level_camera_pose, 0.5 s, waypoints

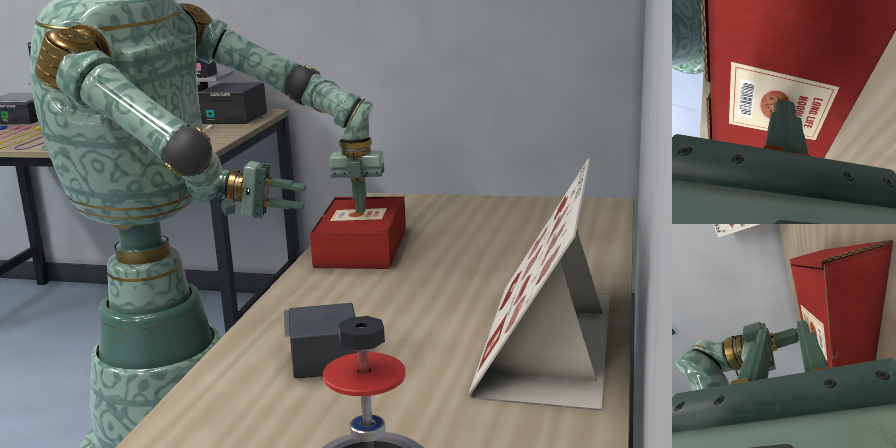R -117 543 1860, 97 18 -18, -17 98 5, 30. L 13 589 1909, 1 100 1, 98 -1 -19, 0. Base. Camera 686, -2 31 95, 100 7 0
R471636715597518482483598505030 L503647727501600501598499481000 B500500500

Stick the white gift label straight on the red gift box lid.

R465627696597517482483599504050 L502650727501600501598499481000
